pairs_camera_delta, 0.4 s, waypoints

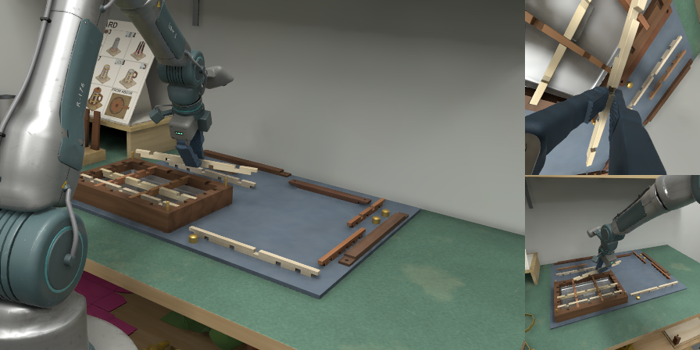R -152 -37 1326, 4 72 69, 27 -67 69, 8. Base. Camera 506, 6 -95 -32

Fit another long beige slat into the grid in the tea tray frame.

position x=-70 y=+3 z=+37 rotation rx=+0.2 ry=+16.4 rz=+5.4 grip=-8 | base forward=+0 left=+0 turn_left=+0.0
